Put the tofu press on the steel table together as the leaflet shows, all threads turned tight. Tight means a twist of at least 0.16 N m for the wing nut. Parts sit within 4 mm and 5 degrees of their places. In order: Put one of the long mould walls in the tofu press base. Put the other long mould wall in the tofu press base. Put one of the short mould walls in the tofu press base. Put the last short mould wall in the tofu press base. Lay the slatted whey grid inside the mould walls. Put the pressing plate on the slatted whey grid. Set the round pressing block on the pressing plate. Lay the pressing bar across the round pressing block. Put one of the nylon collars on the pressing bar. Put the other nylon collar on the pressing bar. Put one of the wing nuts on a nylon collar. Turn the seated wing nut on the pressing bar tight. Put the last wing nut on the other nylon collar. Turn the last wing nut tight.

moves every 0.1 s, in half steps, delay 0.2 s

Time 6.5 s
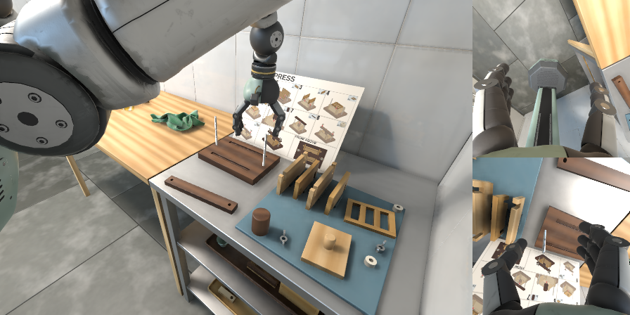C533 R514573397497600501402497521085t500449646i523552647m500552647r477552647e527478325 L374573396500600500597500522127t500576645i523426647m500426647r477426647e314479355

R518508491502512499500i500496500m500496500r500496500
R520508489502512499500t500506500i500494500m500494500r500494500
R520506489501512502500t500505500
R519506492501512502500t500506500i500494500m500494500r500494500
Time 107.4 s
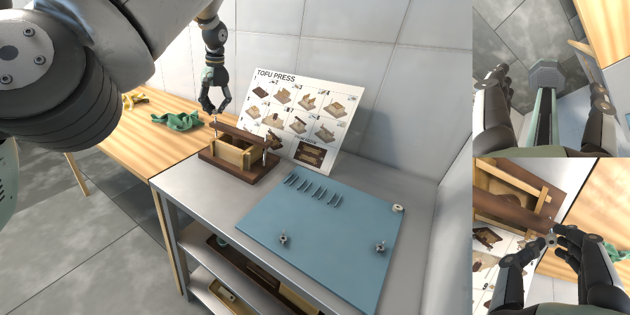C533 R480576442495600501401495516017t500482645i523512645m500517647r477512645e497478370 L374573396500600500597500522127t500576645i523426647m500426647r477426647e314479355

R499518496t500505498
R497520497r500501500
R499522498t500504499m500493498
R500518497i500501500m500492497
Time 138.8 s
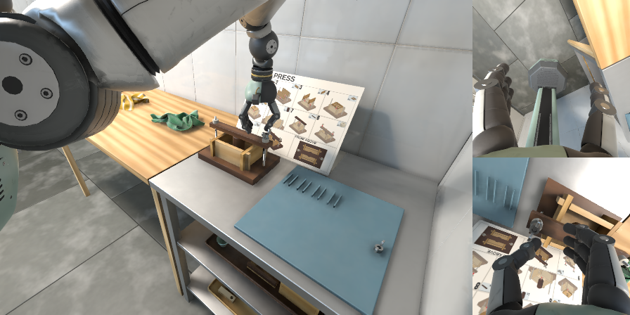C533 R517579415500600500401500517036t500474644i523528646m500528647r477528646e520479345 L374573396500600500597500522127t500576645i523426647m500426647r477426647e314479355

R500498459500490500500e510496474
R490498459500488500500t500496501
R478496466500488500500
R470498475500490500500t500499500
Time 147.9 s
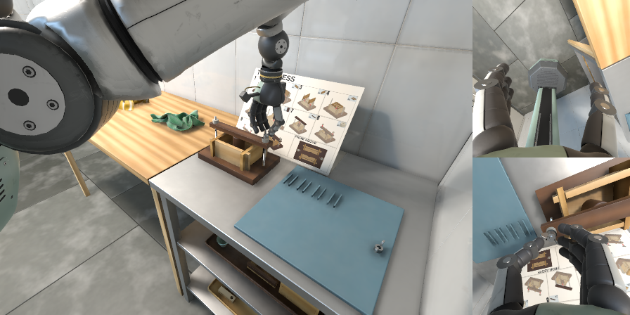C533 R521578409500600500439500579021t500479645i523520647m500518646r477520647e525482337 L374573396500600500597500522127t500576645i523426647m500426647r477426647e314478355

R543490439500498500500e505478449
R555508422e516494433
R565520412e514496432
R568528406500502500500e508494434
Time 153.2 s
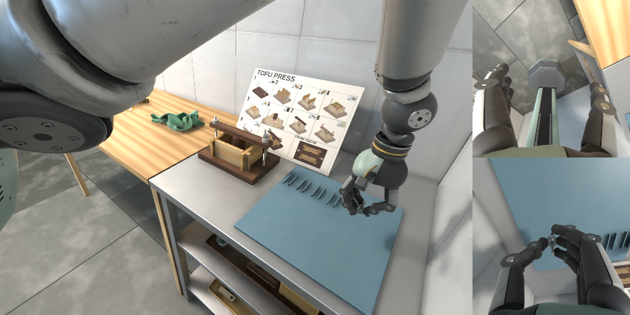C533 R569594343498600502429497571011t500486644i523509645m500515647r477509645e527475297 L374573396500600500597500522127t500576645i523426647m500426647r477426647e314479356

R420468580500472500500
R420470580501472502500
R422470581501472502500
R423470580500474500500
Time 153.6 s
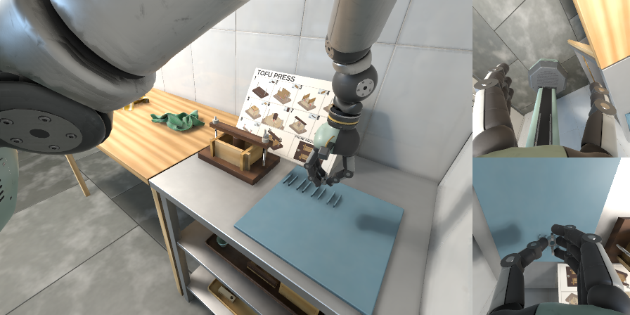C533 R550587363498600501415498552012t500486644i523509645m500515647r477510645e526471303 L374573396500600500597500522127t500576645i523426647m500426647r477426647e314479356

R420470580500474500500i500499500
R420470580501472502500
R420470580501472502500t500508497
R420470580500472500500i500498499
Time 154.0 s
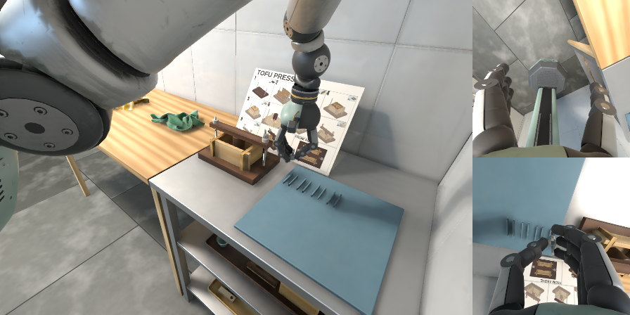C533 R534581381498600501406498534012t500486644i523510645m500515647r477510645e526471313 L374573396500600500597500522127t500576645i523426647m500426647r477426647e314479356

R422470579500474500500
R420468580501472502500e472492579
R419468581501472502500
R419468581501472502500
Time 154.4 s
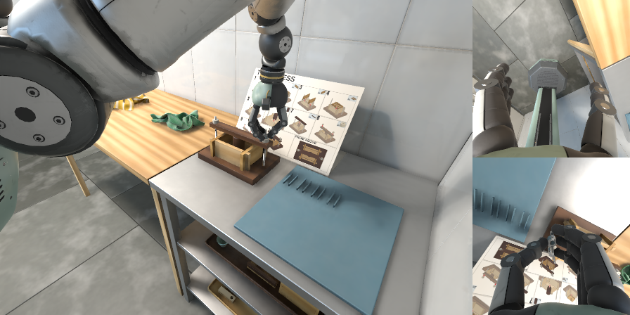C533 R517575398497600500401497514012t500486644i523510645m500515647r477509645e524473327 L374573396500600500597500522127t500576645i523426647m500426647r477426647e314479355

R419468581501472502500
R420470580501472502500
R422470579501472502500
R422468579501472502500t500507497
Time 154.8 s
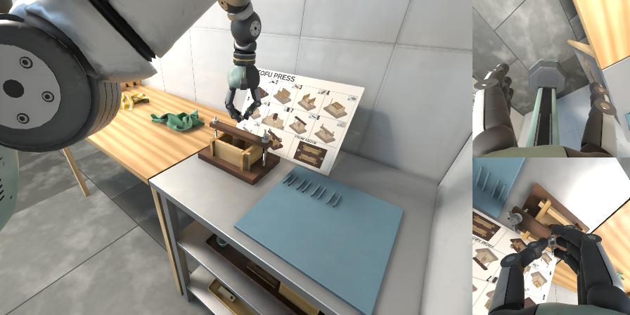C533 R503569414497600499400497495012t500486644i523510645m500515647r477509645e514468344 L374573396500600500597500522127t500576645i523426647m500426647r477426647e314479355

R422472576501474502500e430502572
R432484565501478502500t500508497e448520566
R446498551501482502500e461530557
R464512535501486502500i500498499e475534546
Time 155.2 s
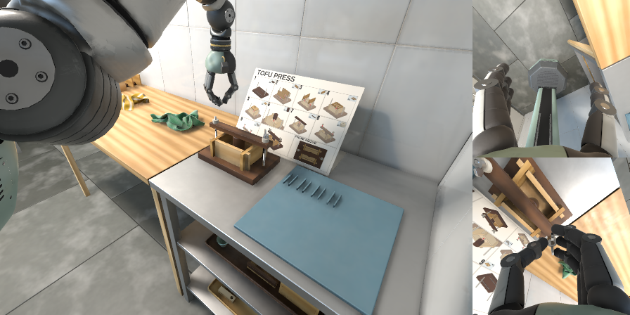C533 R484563434497600498404496473012t500486644i523509645m500515647r477509645e498465360 L374573396500600500597500522127t500576645i523426647m500426647r477426647e314478355

R476526522500492500500e484530534
R489532509502496499500
R496532501
R497524497
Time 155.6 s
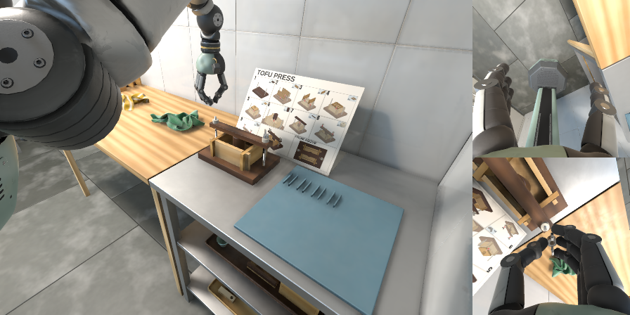C533 R477567441496600498407496465012t500486644i523509645m500515647r477509645e492471369 L374572396500600500597500522127t500576645i523426647m500426647r477426647e314478355

R497514497
R499506496
hold
hold
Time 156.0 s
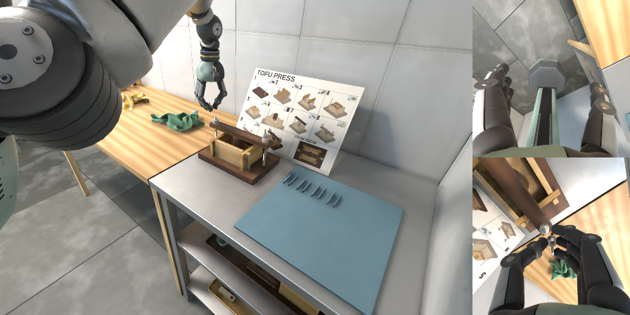C533 R477572442497600498407496464012t500486644i523509645m500515647r477509645e493474371 L374573396500600500597500522127t500576645i523426647m500426647r477426647e314478356

hold
hold
R499498498
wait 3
R503502497501500502500
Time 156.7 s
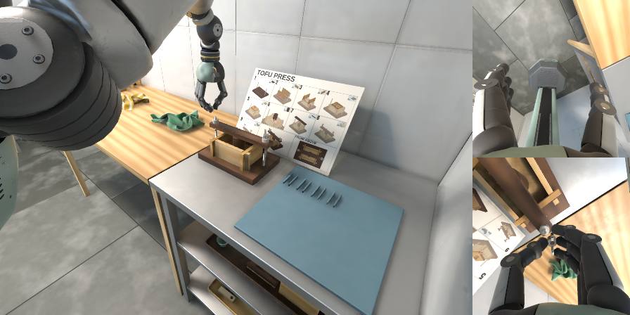C533 R477573442497600498407496464012t500486644i523509645m500515647r477509645e493474371 L374573396500600500597500522127t500576645i523426647m500426647r477426647e314478356

R506508498501498504500
R512514498502496506500
R513516500503496507500
R512514498503496507500
R509510498m500488496
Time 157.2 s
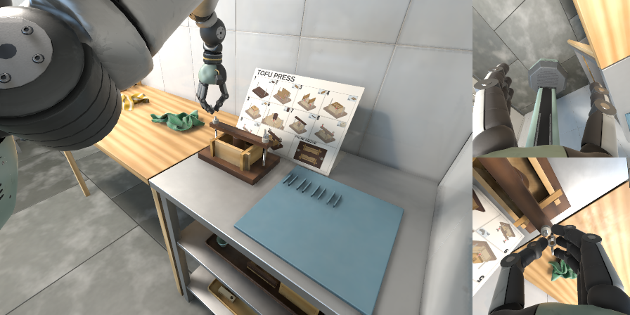C533 R478575442494600499407494463012t500486644i523509645m500515647r477509645e495476370 L374573396500600500597500522127t500576645i523426647m500426647r477426647e314478356

R503506497501498502500
R499504498
R499506498
R499506498
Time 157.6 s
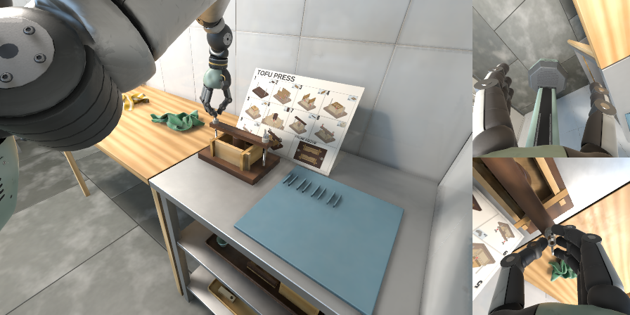C533 R480577442490600500408491461012t500486644i523509645m500515647r477509645e498478370 L374572396500600500597500522127t500576645i523426647m500426647r477426647e314478356

R499508496
R499508496
R497506497t500507498
R497502497500502500500
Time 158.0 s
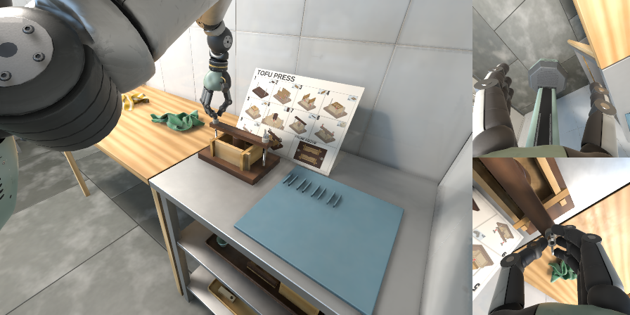C533 R480580442490600500409491461012t500486644i523509645m500515647r477509645e498479370 L374573396500600500597500522127t500576645i523426647m500426647r477426647e314478356

R497500497500514500500t500509497i500497499m500487495r500498499
R499500496500530500500t500511496r500497499
R499500496500558500500t500512495i500497499m500486494r500496499
R499500496501584502500m500487495
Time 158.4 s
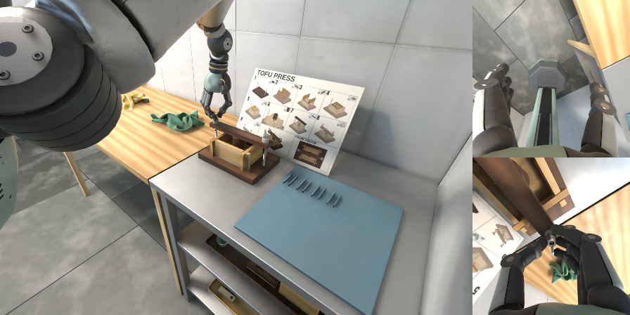C533 R480581442490600501407491464012t500485644i523509644m500514647r477509644e499480370 L374572396500600500597500522127t500576645i523426647m500426647r477426647e314478356

R496500495501594502500t500511496
R496498495500590500500t500510496i500498500
R497498497500558500500i500499500
R499500498500522500500t500507497m500488495r500498499
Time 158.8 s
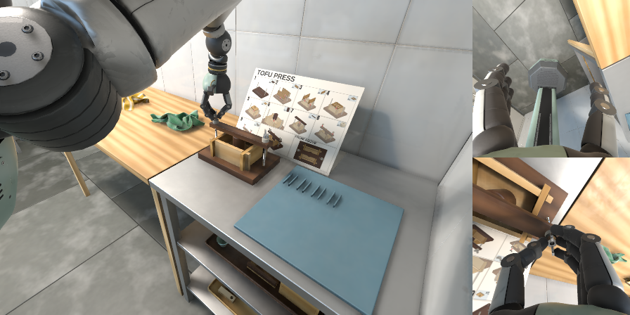C533 R480581442492599506402491517011t500486644i523508644m500514647r477509645e504483368 L374572395500600500597500522127t500576645i523426647m500426647r477426647e314478356

Rt500506498i500501500m500489496r500499500
Rt500507498i500500499r500498500
Rt500506498i500499500m500491497
Rt500502499i500499500m500497499r500499499
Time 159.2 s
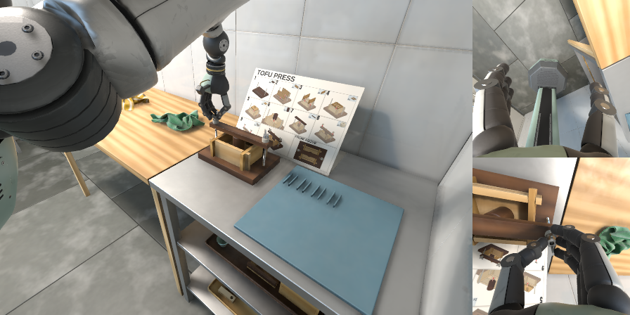C533 R480581442494599508409491541012t500485645i523509644m500514647r477509645e505484367 L374573396500600500597500522127t500576645i523426647m500426647r477426647e314478356

Rt500500499i500500501m500501500r500500499
Rt500499500i500501500r500501500
Rt500499500r500501500
Rt500499500i500502500m500501500r500502500
Rt500497500i500503500m500503500r500503500
Rt500493500i500508500m500506499r500507500
Ri500509501m500505499r500508501
Rt500496500i500508501m500503499r500507501
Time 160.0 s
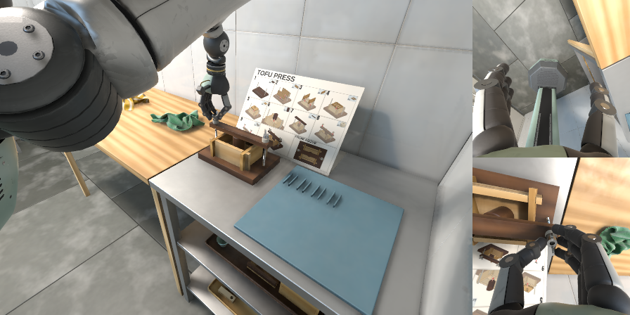C533 R480581442494599508409491541017t500483644i523510645m500517647r477512645e505484367 L374573396500600500597500522127t500576645i523426647m500426647r477426647e314478356

Ri500505501
Ri500503501r500503501
R497496497499500498500t500497501i500504501m500502501r500504501
R491494495491500492500
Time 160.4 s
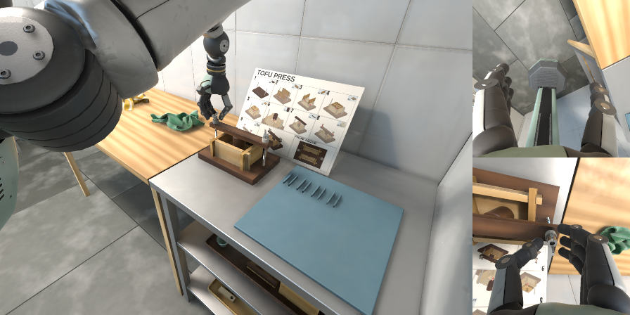C533 R480581442494599508409491541026t500478645i523518646m500522646r477519646e505484367 L374573396500600500597500522127t500576645i523426647m500426647r477426647e314478356

R482492491484500487500
R473492489t500496500i500504500m500503500r500504500
R468492490t500499500i500501500m500501500r500501500
R465490492499500498500t500496500i500504500m500504500r500504500
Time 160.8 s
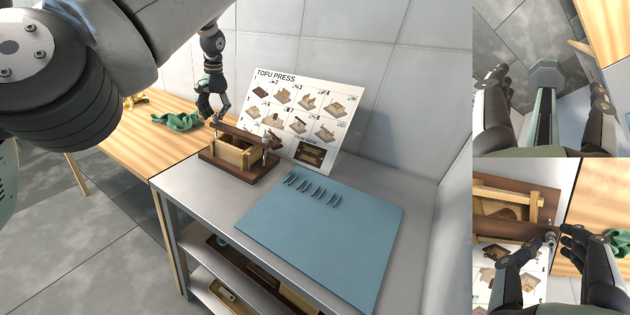C533 R479580441498600502409498542030t500476645i523522647m500523647r477523647e499482371 L374572396500600500597500522127t500576645i523426647m500426647r477426647e314478355

R463490499t500496500i500504500r500504500
R464494509
R469496520t500499499r500502500
R479498528501496502500
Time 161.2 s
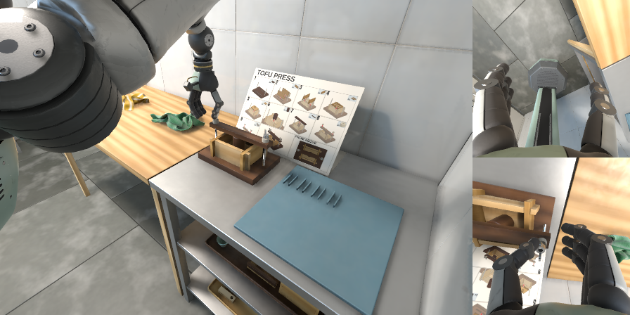C533 R473579440500600500409500542036t500472646i523525647m500525647r477525647e495480373 L374572396500600500597500522127t500576645i523426647m500426647r477426647e314478356

R490498529501490502500t500502499
R505498529500488500500t500503499
R516498526500488500500t500503499
R527498517502488499500
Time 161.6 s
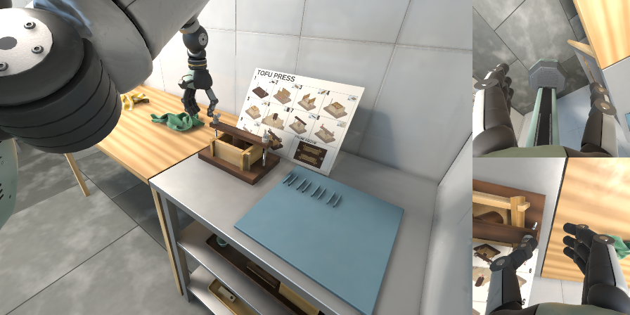C533 R467579446500600500408500539042t500468645i523528647m500527647r477528647e489481377 L374573396500600500597500522127t500576645i523426647m500426647r477426647e314478356

R531498506502490499500t500501500
R533500494500490500500
R533500484500488500500t500498501
R527498473500488500500t500497501
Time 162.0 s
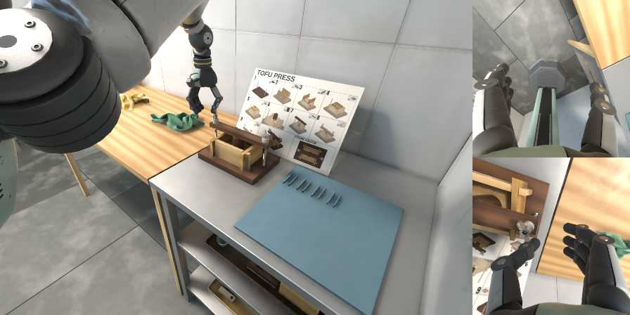C533 R471579450500600500405500532038t500472644i523528647m500527647r477528647e486481379 L374573396500600500597500522127t500576645i523426647m500426647r477426647e314478356

R518498465500488500500t500496501e530502483
R506498459500490500500t500496501e531500480
R493498459500490500500t500496501
R481496464500490500500t500496501
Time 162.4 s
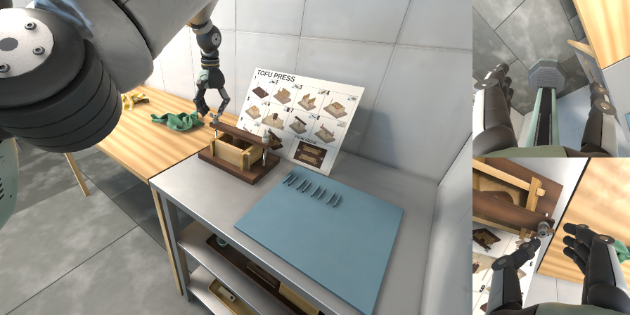C533 R478579446500600500403500522037t500473644i523528647m500527647r477528647e492481375 L374573396500600500597500522127t500576645i523426647m500426647r477426647e314478356

R473496470500488500500
R466496481500488500500
R462498492500490500500t500501500
R464498503500490500500t500503500
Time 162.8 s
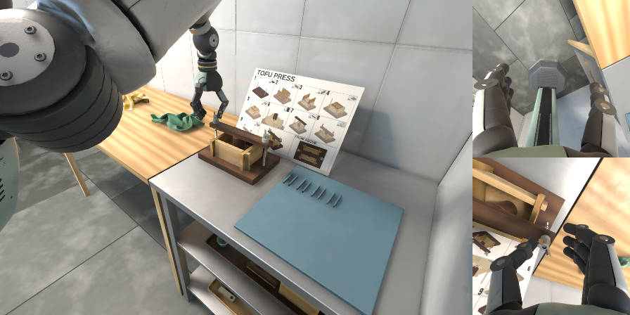C533 R476579440500600500401500516042t500468645i523528647m500527647r477528647e497479371 L374572396500600500597500522127t500576645i523426647m500426647r477426647e314478355

R470498514500488500500
R478498523500488500500t500505499
R487498528500488500500t500506499
R501498530500490500500
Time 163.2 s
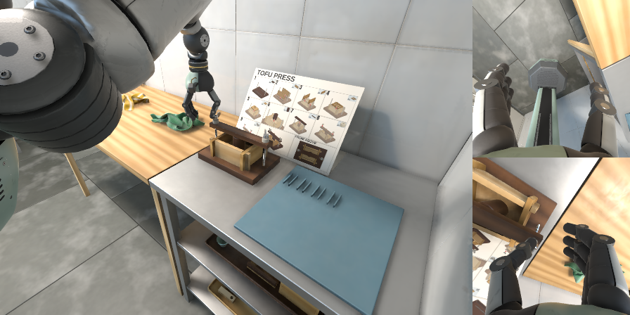C533 R469579439500600500400500507044t500466646i523528647m500527647r477528647e493478373 L374573396500600500597500522127t500576645i523426647m500426647r477426647e314478355

R511498527503490500500t500504499
R524498520503488500500
R532500510500488500500
R534500498500488500500t500498500
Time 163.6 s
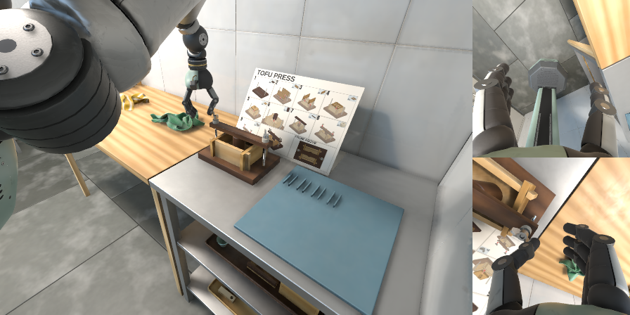C533 R468579446500600500400500498037t500473645i523528647m500527647r477528647e488479377 L374573396500600500597500522127t500576645i523426647m500426647r477426647e314478355

R533498486500490500500t500497501
R528498475500490500500t500496501
R523498468502488499500t500495501
R513498462502488499500t500494501
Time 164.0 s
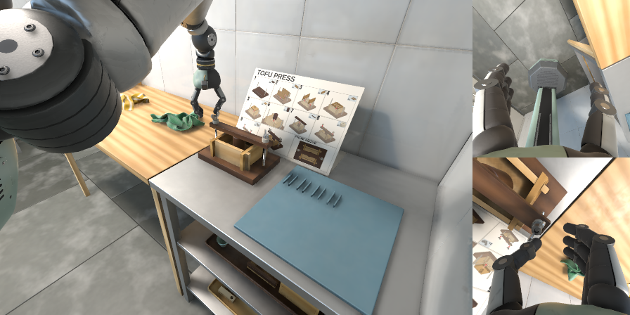C533 R475579447500600500401500489035t500475644i523528647m500527647r477528647e489479376 L374573396500600500597500522127t500576645i523426647m500426647r477426647e314478355

R499496460500490500500
R485496463500490500500t500496501
R476498468499490498500
R468498477499490498500
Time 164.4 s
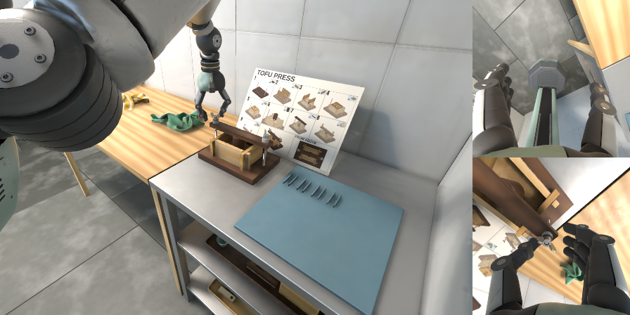C533 R478579440500600501402500481041t500469645i523528647m500527647r477528647e496477370 L374573396500600500597500522127t500576645i523426647m500426647r477426647e314478355

R464498488500488500500t500502500
R464498501500488500500t500504499
R468498511500490500500t500505499
R475498520501490502500t500506499
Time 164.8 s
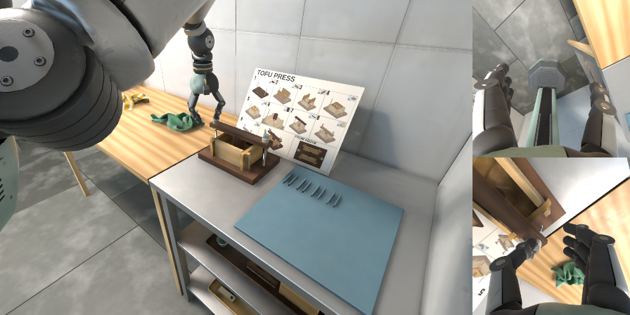C533 R473579435500600500403500474044t500466646i523528647m500527647r477528647e496475369 L374572396500600500597500522127t500576645i523426647m500426647r477426647e314478355

R486496527501488502500
R498498530500488500500t500504499
R511498530500488500500
R522498524
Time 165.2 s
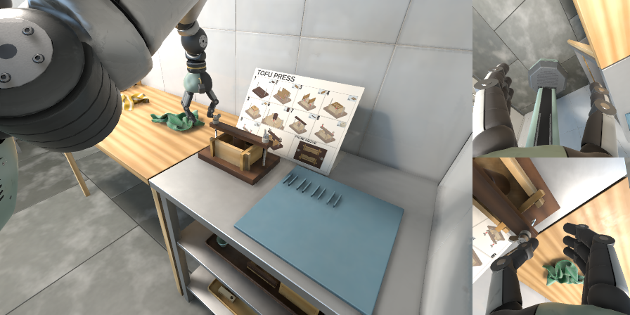C533 R467579439500600500406500465040t500470645i523528647m500527647r477528647e491475373 L374572396500600500597500522127t500576645i523426647m500426647r477426647e314478355

R528500516
R534500504t500498501
R535498492t500497501
R529498482t500496501
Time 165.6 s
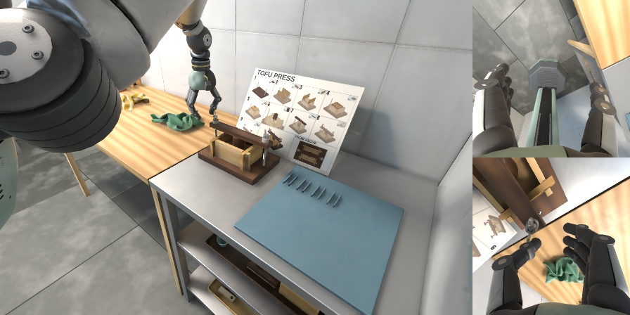C533 R471579445500600500408500460036t500474644i523528647m500527647r477528647e488477375 L374573396500600500597500522127t500576645i523426647m500426647r477426647e314478355

R523498474t500495501
R514498466t500495501
R503496462t500496501
R490498462
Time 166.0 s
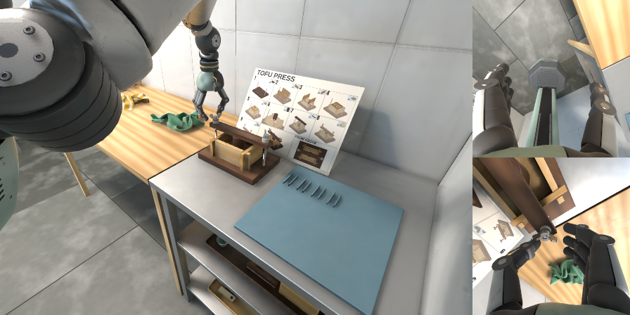C533 R478580443500600500408500460038t500472645i523528647m500527647r477528647e492476372 L374573396500600500597500522127t500576645i523426647m500426647r477426647e314478355

R479498468t500499500
R470498478t500501500
R464496488
R463498499t500503499
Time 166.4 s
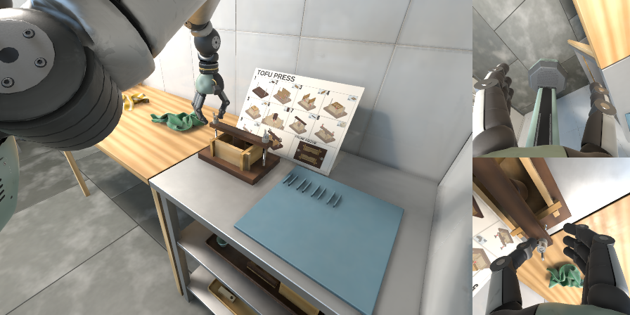C533 R477580435500600500408500460043t500467646i523528647m500527647r477528647e497475368 L374572396500600500597500522127t500576645i523426647m500426647r477426647e314478355

R466498509t500504499
R472498520t500505499
R481498528t500505499
R494498533t500505499
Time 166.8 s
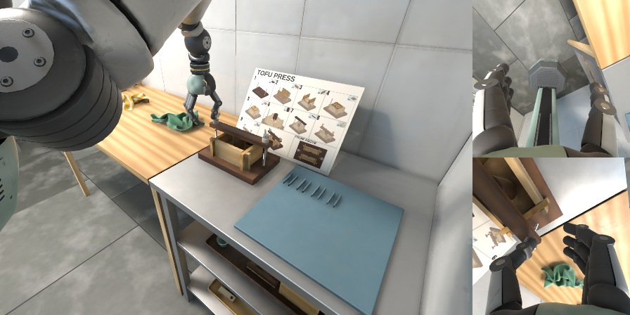C533 R471580435500600500408500460043t500466646i523528647m500527647r477528647e494474370 L374572396500600500597500522127t500576645i523426647m500426647r477426647e314478355

R504498533
R517498527
R528498519t500499501
R533498506t500497501
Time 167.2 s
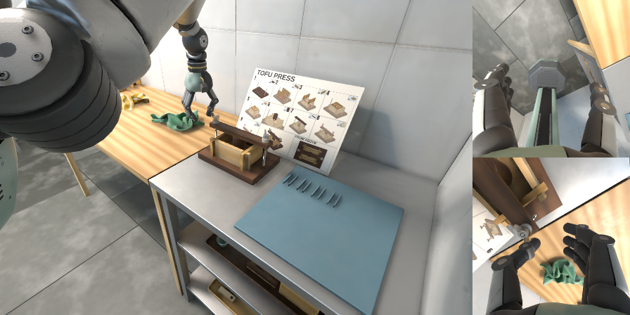C533 R468580442500600500408500460036t500473644i523528647m500527647r477528647e488476374 L374573396500600500597500522127t500576645i523426647m500426647r477426647e314478355

R533498496t500496501
R530498486t500495501
R528498477t500494501e522504490
R517498473t500494501e522504490
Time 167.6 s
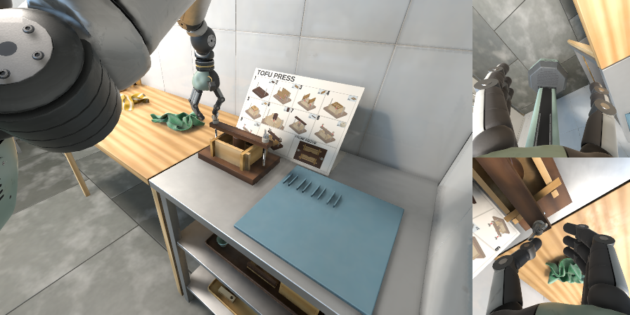C533 R474580445500600500408500460035t500475644i523528647m500527647r477528647e489476374 L374573396500600500597500522127t500576645i523426647m500426647r477426647e314478355

R507496477t500495501
R505486493
R508478509
R504480512t500501500
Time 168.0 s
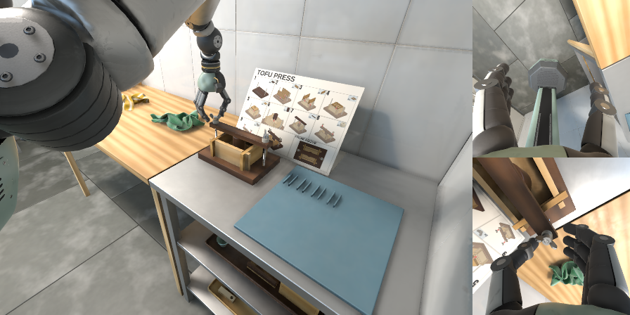C533 R478580441499600500408500460041t500469645i523528647m500527647r477528647e494476371 L374572396500600500597500522127t500576645i523426647m500426647r477426647e314478355

Rt500502500
hold
Rt500503500i500498500m500497500r500498500
Rt500505500i500494500m500494500r500494500
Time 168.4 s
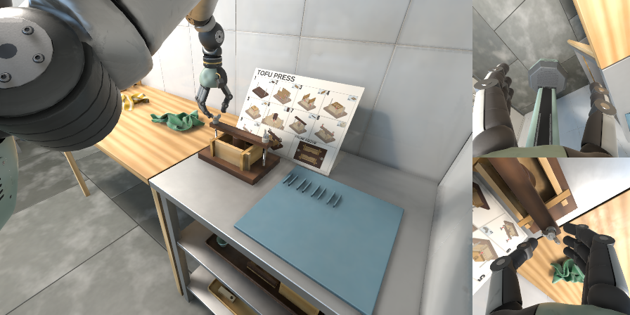C533 R480577443500600500408500460042t500468645i523528647m500527647r477528647e493475371 L374573396500600500597500522127t500576645i523426647m500426647r477426647e314478355

Rt500508500i500491500r500491500
Rt500506500i500495500m500494500r500495500
Rt500506500i500495500m500494500r500495500
Rt500506500i500496500r500496500
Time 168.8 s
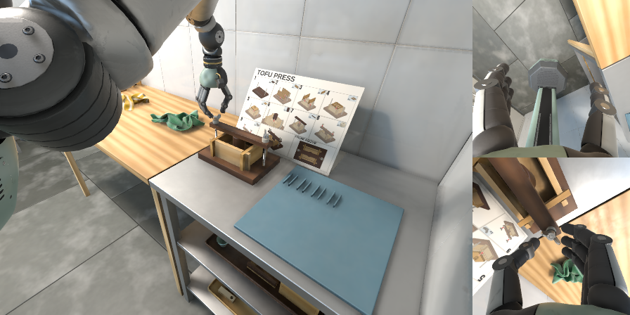C533 R480577443500600500408500460033t500473645i523524647m500523647r477523647e493475371 L374573396500600500597500522127t500576645i523426647m500426647r477426647e314478355

Rt500507498i500496499m500496499r500496499
Rt500502500i500499500m500498500r500499500
Rt500504499i500498500m500498499r500498500
Rt500501500i500499500m500500499r500499500
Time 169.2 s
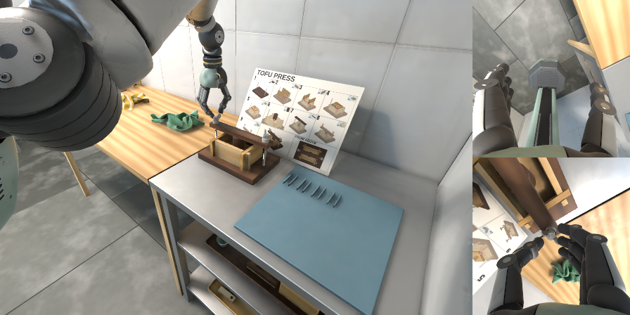C533 R480577443500600500408500460021t500479645i523518647m500518647r477518647e493475371 L374573396500600500597500522127t500576645i523426647m500426647r477426647e314478355

Ri500499500m500501500r500499500
Rm500501500
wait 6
R499504498500496500500
R499512498
R499512496500504500500
R499508496502518499500
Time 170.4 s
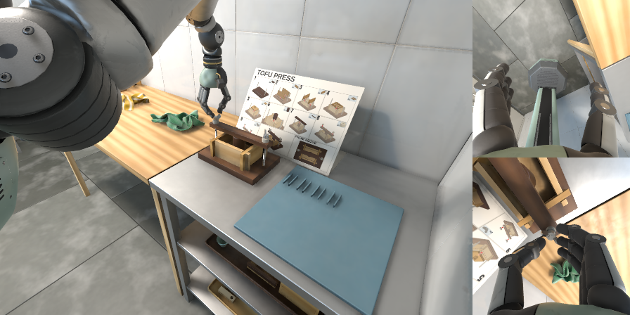C533 R480577443500600500409500459018t500482645i523517647m500517646r477517647e493476372 L374573396500600500597500522127t500576645i523426647m500426647r477426647e314478355

R499504496502540499500
R499500496500562500500
R499498496498570501500
R499498496500572500500
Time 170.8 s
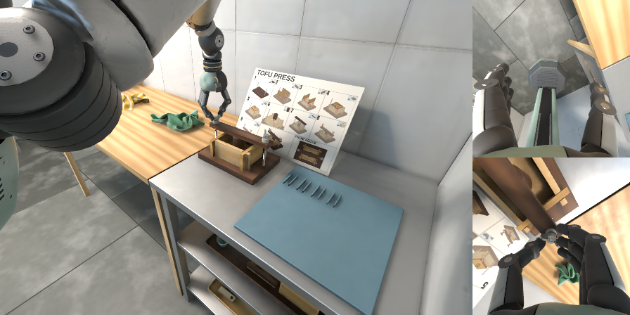C533 R480580443500600500404500473018t500482645i523517647m500517646r477517647e494477372 L374573396500600500597500522127t500576645i523426647m500426647r477426647e314478355

R497498497500572500500
R497498497500572500500
R499498496500566500500
R499498496500554500500
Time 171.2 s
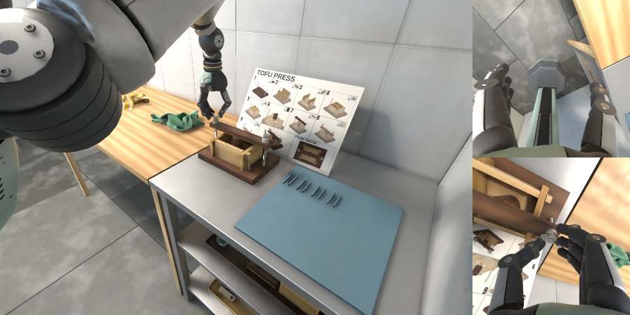C533 R480580443500600500403500526019t500481645i523517647m500517646r477517647e496481373 L374573396500600500597500522127t500576645i523426647m500426647r477426647e314478355

R497498497500544500500
R496498495500536500500m500498500
R496498495501526502500t500501500
R497498497501518502500m500497500
